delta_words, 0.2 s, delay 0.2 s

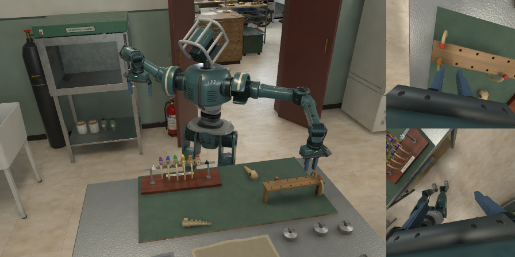R -315 664 1608, 0 100 0, -93 0 36, 110. L 531 915 1216, 0 100 0, -99 0 -16, 28. Base. Camera 1079, -2 49 87, 100 3 0

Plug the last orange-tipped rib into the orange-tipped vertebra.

R right 0 L right 29 down 4 near 5 tipaway 0
